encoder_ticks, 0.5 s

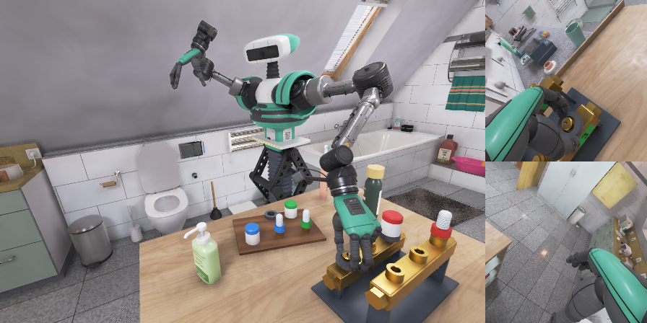R joints 121 18 -78 92 -96 100 -108, 429 30 1396, 0 0 -100, 100 0 0, 96, tips 15 -12 123, 21 106 124, 4 106 125, -13 107 122, -28 104 102. L joints 41 104 -73 90 59 -45 82, 307 712 1007, 1 0 -100, -33 -95 0, 40, tips 16 -21 124, 24 -75 126, 6 -75 125, -10 -43 56, -22 -42 51. Torso joints 397. Base. Camera 678 972 1393, -41 -85 -34, -89 46 -7
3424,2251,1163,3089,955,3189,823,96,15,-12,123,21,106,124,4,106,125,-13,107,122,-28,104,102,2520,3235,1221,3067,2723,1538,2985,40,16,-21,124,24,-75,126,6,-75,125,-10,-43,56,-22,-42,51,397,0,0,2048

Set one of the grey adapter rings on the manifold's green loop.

3425,2250,1163,3089,954,3190,824,96,15,-12,123,21,106,124,4,106,125,-13,107,122,-28,104,102,2543,3271,1138,2997,3198,1818,2197,25,15,-35,121,23,-67,124,6,-68,123,-11,-42,57,-21,-41,51,397,0,0,2048
